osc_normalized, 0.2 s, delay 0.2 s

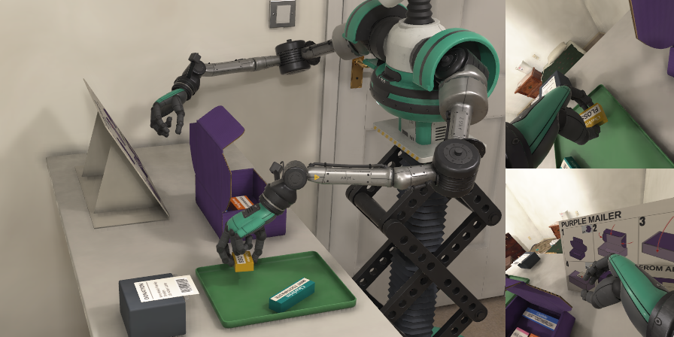R 624 -202 177, -1 79 -61, 100 2 1, 16, tips 15 31 125, 24 62 126, 6 62 125, -10 40 66, -22 39 60. L 587 323 61, 0 -1 -100, -99 14 0, 35, tips 15 -22 124, 23 -72 125, 7 -73 125, -10 -40 59, -21 -40 54. Base. Camera 1052 1803 900, -29 -88 -38, -95 30 2

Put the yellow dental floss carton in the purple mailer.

[0.000, 0.000, 0.000, 0.000, 0.000, 0.000, 0.67, 0.000, 0.000, 0.000, 0.000, 0.000, 0.000, 0.000, 0.000, 0.000, 0.000, 0.000, 0.000, 0.000, 0.000, 0.000, -0.152, -0.218, 0.067, 0.004, 0.012, 0.033, 0.58, 0.000, 0.000, 0.000, 0.000, 0.000, 0.000, 0.000, 0.000, 0.000, -0.007, -0.004, -0.004, -0.002, -0.006, -0.004, 0.000, 0.000, 0.000]
